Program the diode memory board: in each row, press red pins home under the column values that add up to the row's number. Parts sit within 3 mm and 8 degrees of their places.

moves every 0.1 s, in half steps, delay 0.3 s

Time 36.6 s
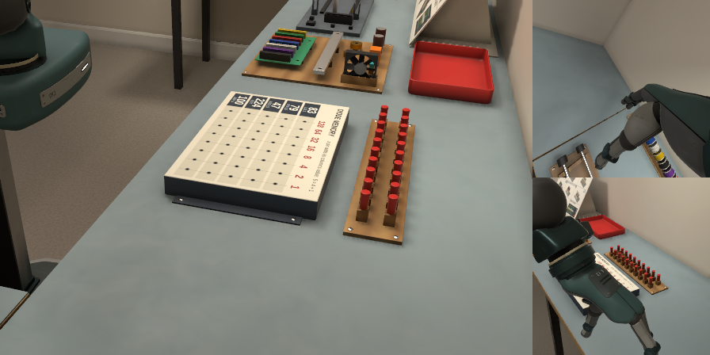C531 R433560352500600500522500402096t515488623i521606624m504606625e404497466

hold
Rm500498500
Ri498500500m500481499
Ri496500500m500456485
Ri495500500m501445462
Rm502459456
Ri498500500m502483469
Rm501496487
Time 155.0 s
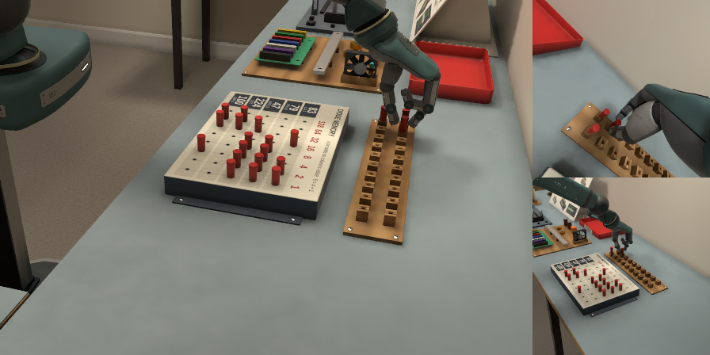C531 R559604470500600500597500478005t515533624i515561625m506543574e453512491

Rt500503499i500496499
Rt501508497i502490496m500500498
R500500500t502514495i503485494m500500497
R500488500t502515494i503485494m500500497
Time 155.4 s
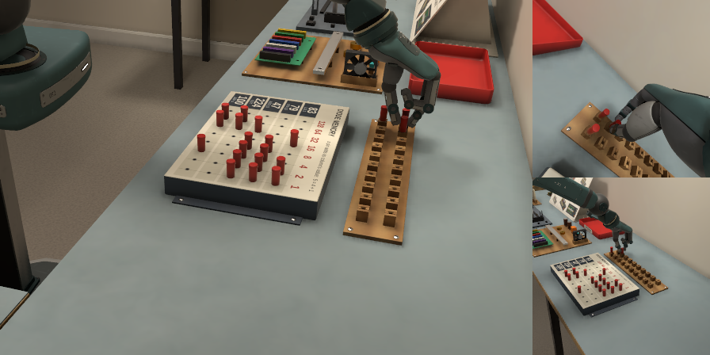C531 R560604470500600500597500478000t515536625i516559626m506543574e453512491

R500470500t501515494i502485494m500500497
R482456499m500500497
R450456497500502500500m500500497
R420468493500504500500t502514495m500500497
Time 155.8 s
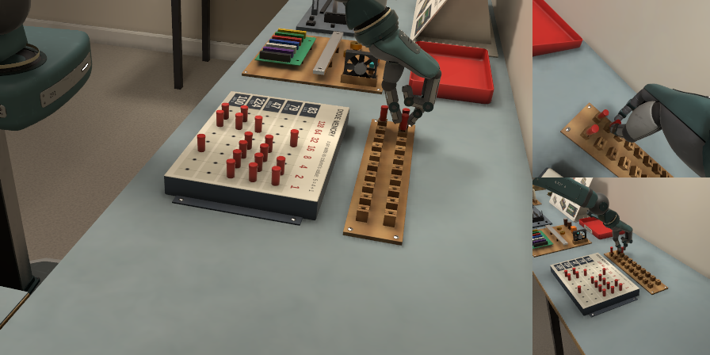C531 R560602470500600500597500478000t515537624i517557625m506544571e453512491

R404484490500506500500
R398496489500506500500m500500497
R396500490500508502500
R398500491500508502500m500500497
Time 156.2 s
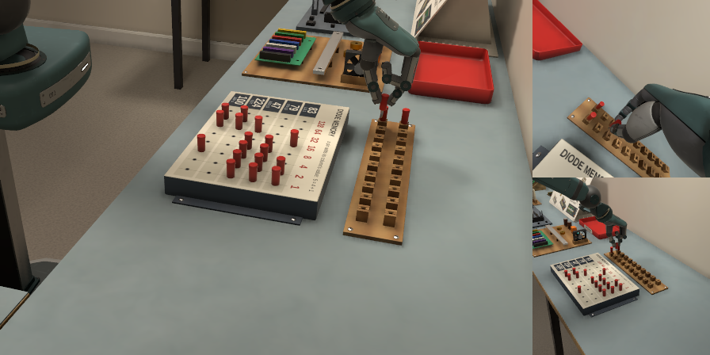C531 R548595469500600500597500476000t515537624i516557625m506544568e444504492

R404500490500508502500
R414502490500506502500
R429506490500506502500m500501498
R448512494
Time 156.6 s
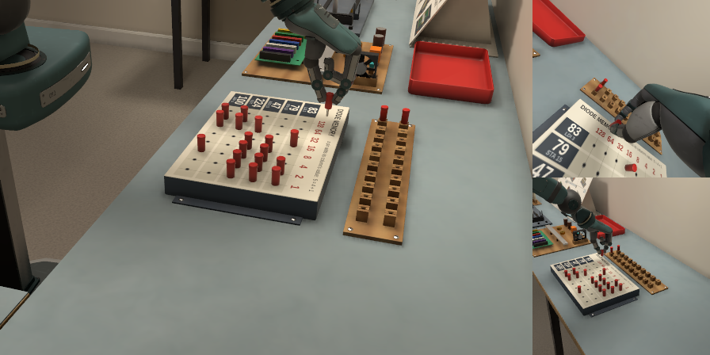C531 R527594468501600500596499471000t515537624i516557625m506544565e429495494

R471516494502504502500
R487514495
hold
hold
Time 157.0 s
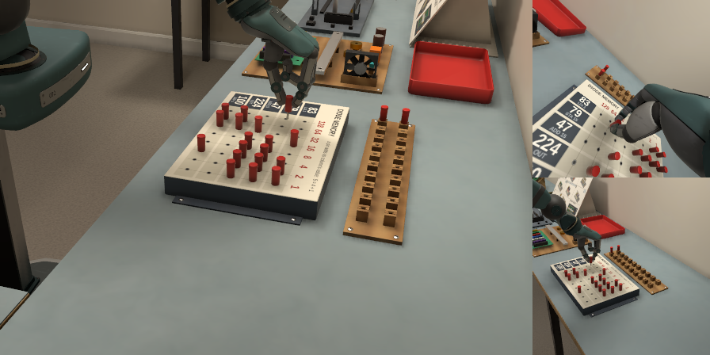C531 R514596466500600500595499467000t515537624i516557625m506545563e418491496

hold
R500502500
R500506502
R498512502
R498516500
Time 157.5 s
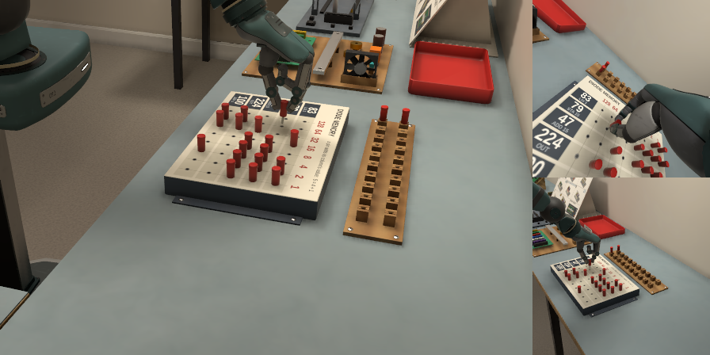C531 R513597466500600500594500466000t515537624i516557625m506545563e418491496

R498512500
R498508502
hold
hold
